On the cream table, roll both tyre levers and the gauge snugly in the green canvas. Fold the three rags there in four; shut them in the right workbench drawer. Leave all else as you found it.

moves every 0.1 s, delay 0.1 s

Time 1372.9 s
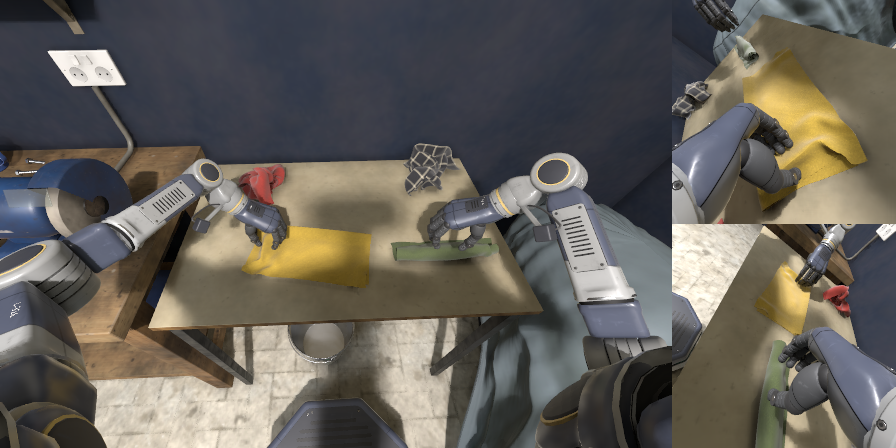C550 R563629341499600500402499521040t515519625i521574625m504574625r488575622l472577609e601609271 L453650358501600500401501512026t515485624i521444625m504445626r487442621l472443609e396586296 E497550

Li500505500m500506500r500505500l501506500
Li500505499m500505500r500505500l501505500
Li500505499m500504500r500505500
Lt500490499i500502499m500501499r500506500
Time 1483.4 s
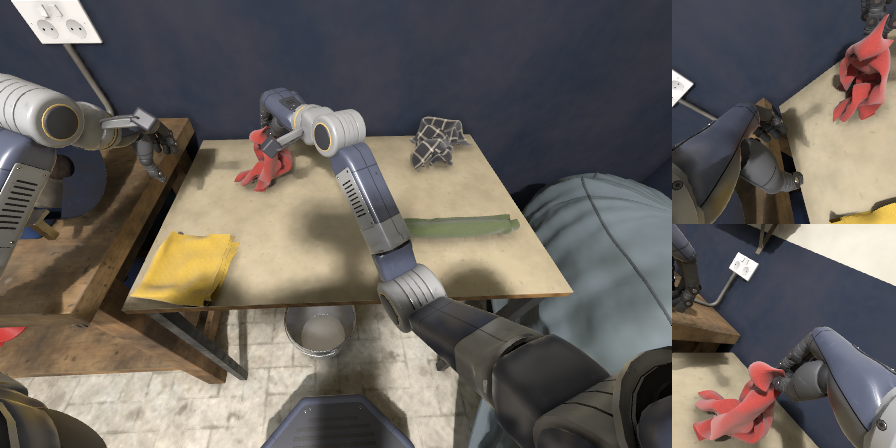C550 R463581388457576549455435561000t515537625i520551626m505551626r488547622l472549609e530611300 L409589366500598517504517402060t515491625i521416625m504416626r487415621l473416611e378583272 E497550

R522477485498503501500
R522479485498504501500
R521481484499504502500
R521482483499504502500
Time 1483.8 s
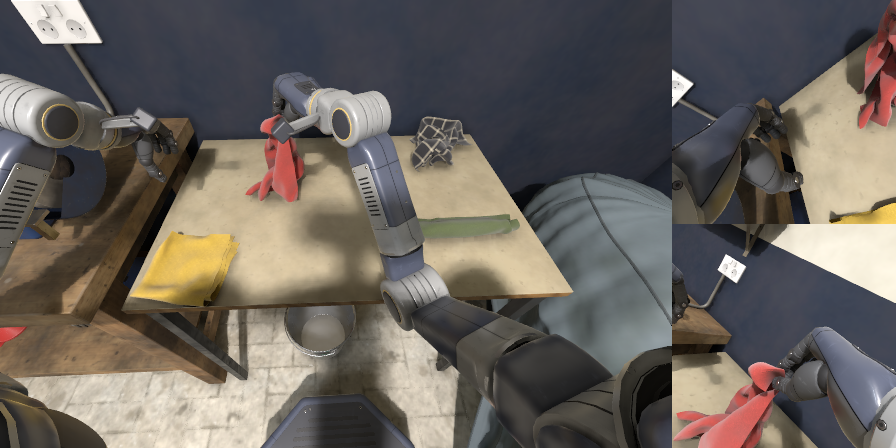C550 R473570381458576550461435565000t515537625i520551626m505551626r488547622l472549609e531611301 L409589366499598517504517402060t515491625i521416625m504416626r487415621l473416611e378583272 E497550

R522482483499504501500
R522482483499504501500
R522482483499504502500
R522482483499504502500
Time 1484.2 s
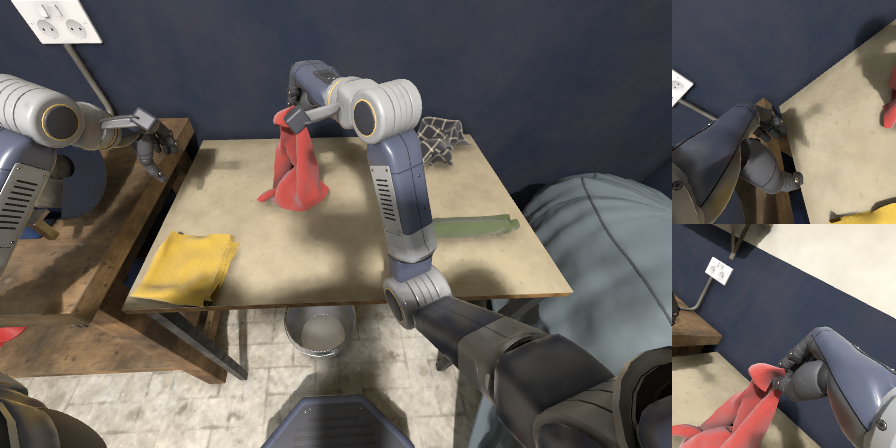C550 R482563373459575551467435569000t515537625i520551626m505551626r488547622l472549609e532610302 L409589366499598517504518402060t515491625i521416625m504416626r487415621l473416611e378583272 E497550

R520484485498503502500
R512490490499502501500
hold
R501499499
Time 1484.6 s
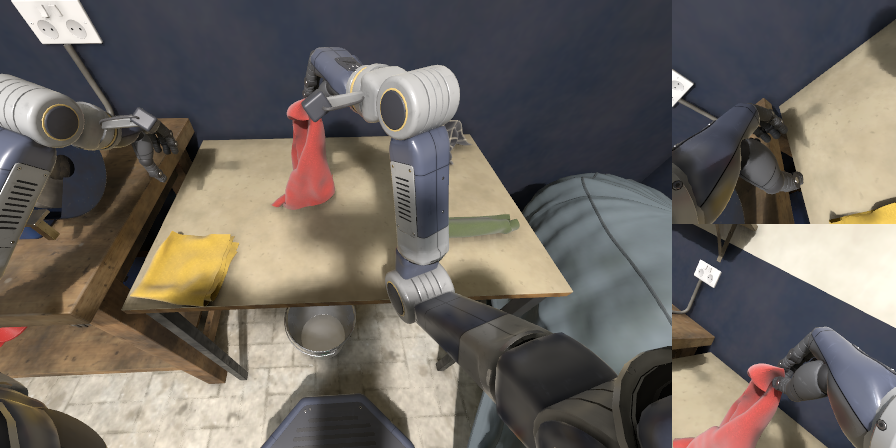C550 R487558369460575552470436571000t515537625i520551626m505551626r488547622l472549609e532609303 L409589366499598518504518402060t515491625i521416625m504416626r487415621l473416611e378583272 E497550

hold
hold
hold
R501498499
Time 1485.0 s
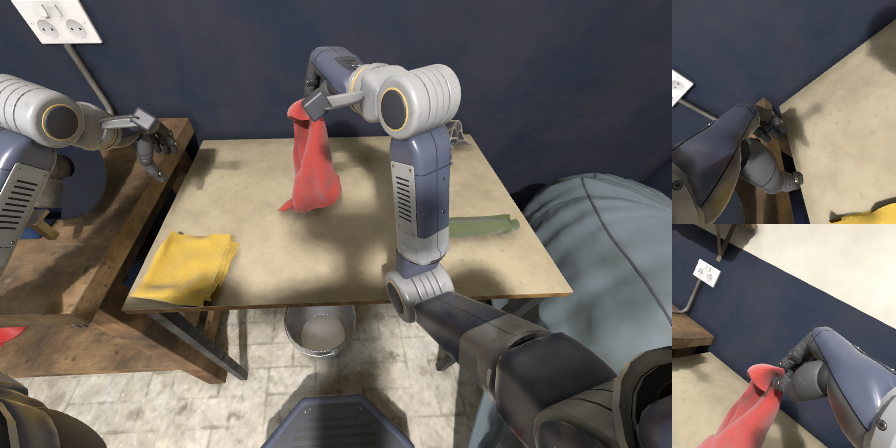C550 R487558369460575552470436571000t515537625i520551626m505551626r488547622l472549609e533609303 L409589366499598517504518402060t515491625i521416625m504416626r487415621l473416611e378583272 E497550

R501496499
R501494499e500495500 Le501498499
R501492499e500492499 L501500499e501497498
R501490498e500491499 Le501496498
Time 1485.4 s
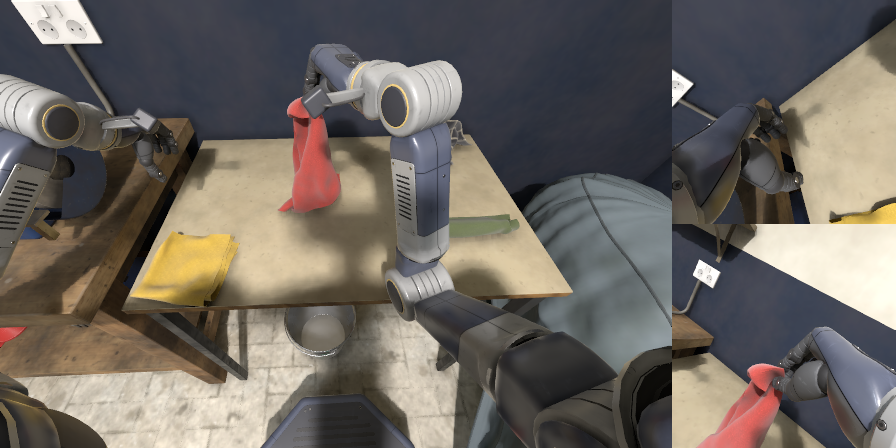C550 R487558369460575552470436570000t515537625i520551626m505551626r488547622l472549609e532608303 L409591366499598518504518402060t515491625i521416625m504416626r487415621l473416611e378584271 E497550

R501489498e500489499 Le502496498
R501487499e501487499 Le502495497
R502485499e501485500 Le502495497
R502483499e500484500 Le503494496
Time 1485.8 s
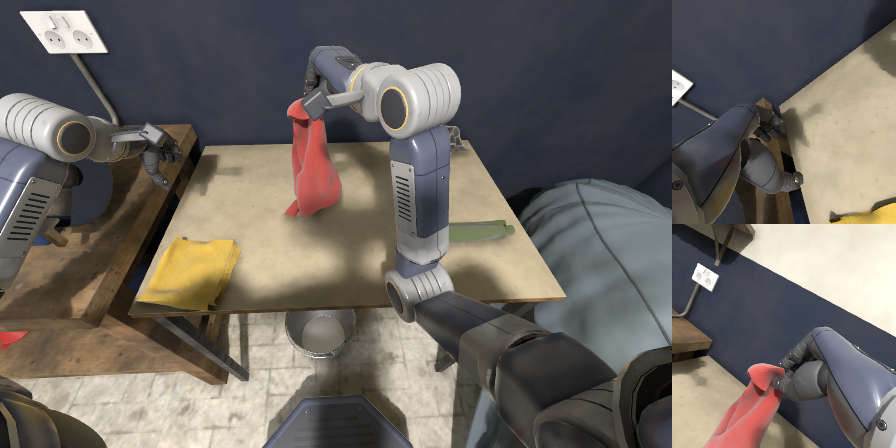C550 R487558369460575552470436571000t515537625i520551626m505551626r488547622l472549609e533608303 L409596366499598517504517402060t515491625i521416625m504416626r487415621l473416611e379587270 E497550

R501481499e500482500 Le503493496
R501480499e500481500 Le503493495
R501479499e500480500 Le504493495
R501479499e500479500 Le504492495
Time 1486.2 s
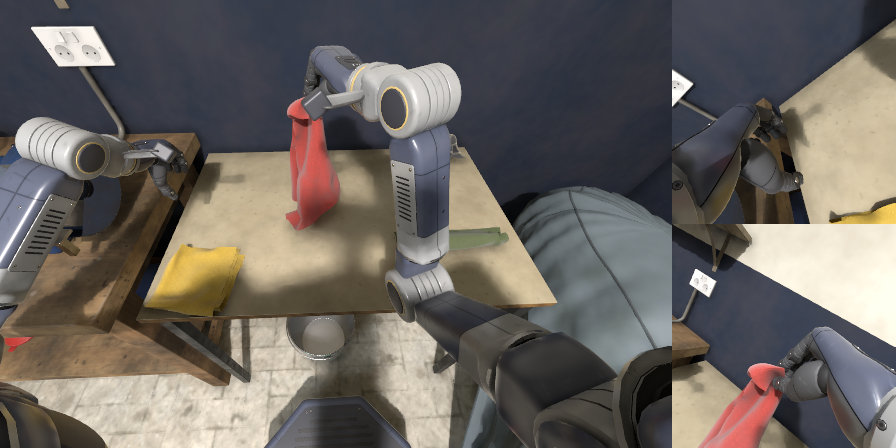C550 R487558369460575552470436570000t515537625i520551626m505551626r488547622l472549609e532609303 L409605366499598517504517402060t515491625i521416625m504416626r487415621l473416611e380593267 E497550

R501478499e500479500 Le504491495
R501478499e500478501 Le504491495
R501477498e500478501 Le505491495
R502477498e500478501 Le505491495
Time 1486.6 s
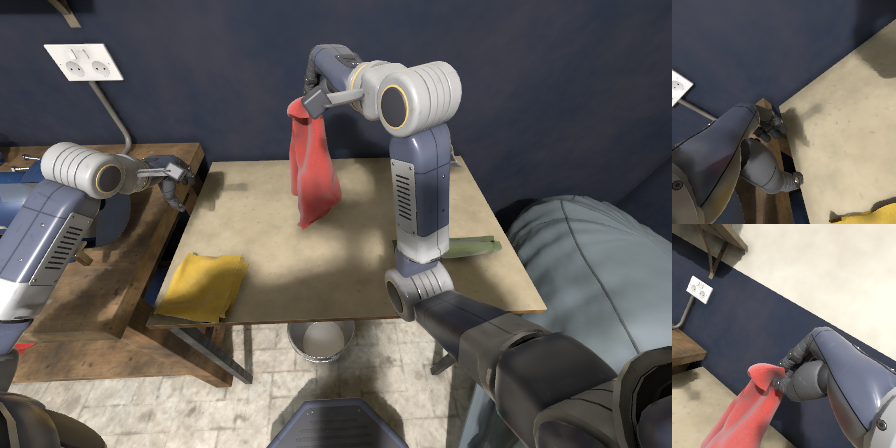C550 R487557369460576552470436571000t515537625i520551626m505551626r488547622l472549609e532608304 L409614366499598517504517402060t515491625i521416625m504416626r487415621l473416611e382598264 E497550

R502477499e500478501 Le505491495
R501478499e500479501 Le505490496
R501478499e500479501 Le505490496
R501479499e500480500 Le505490496
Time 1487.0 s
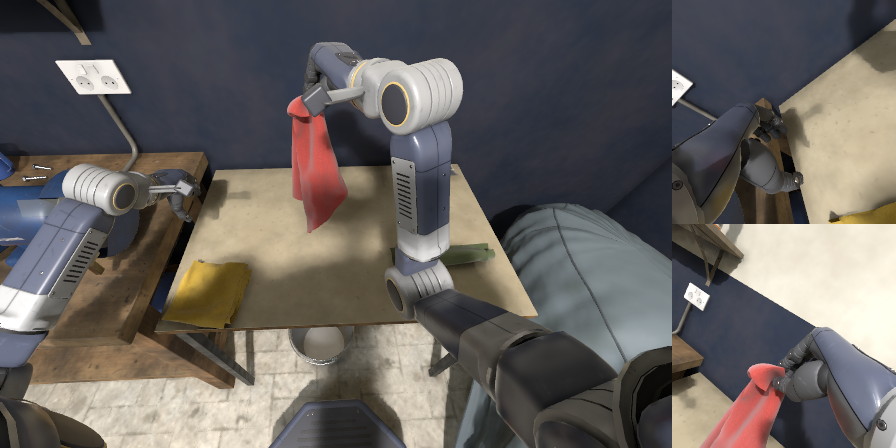C550 R487557369460575552470436571000t515537625i520551626m505551626r488547622l472549609e532606304 L409622366499598517504517402060t515491625i521416625m504416626r487415621l473416611e384602262 E497550

R502480499e500481499 Le506490496
R502482498e500482498 Le506489496
R501483498e501483498 Le505488496
R501485499e501484498 L501498499e505489497
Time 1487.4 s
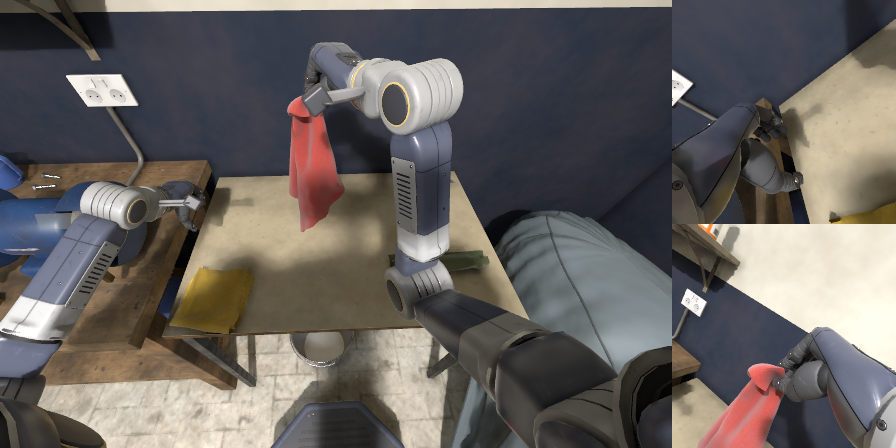C550 R487558369460575552470436570000t515537625i520551626m505551626r488547622l472549609e532608303 L409632366499598517504517402060t515491625i521416625m504416626r487415621l473416611e386607259 E497550

R501487499e501486499 Le505491498
R502488499e500489500 Le504493499
R502489499e500491501 Le502495499
R501491498e500492501 Le502496500
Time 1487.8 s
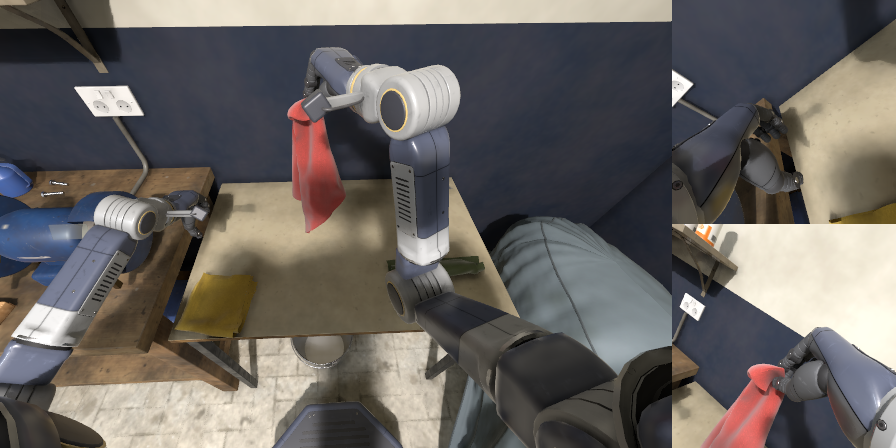C550 R487558369460575552470436571000t515537625i520551626m505551626r488547622l472549609e532608303 L409637366499598517504517402060t515491625i521416625m504416626r487415621l473416611e387609258 E497550

R501494498e500495500
hold
hold
hold
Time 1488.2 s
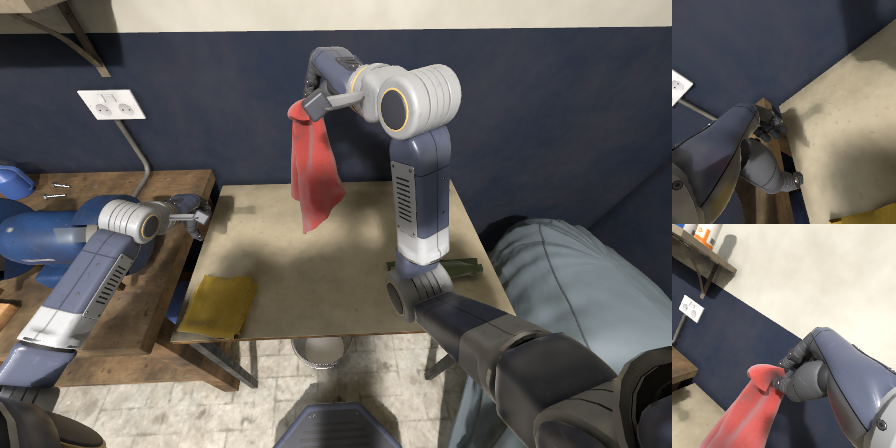C550 R487558369460575552470436571000t515537625i520551626m505551626r488547622l472549609e532609303 L409639366499598517504517402060t515491625i521416625m504416626r487415621l473416611e388610258 E497550

R501498499
hold
hold
hold
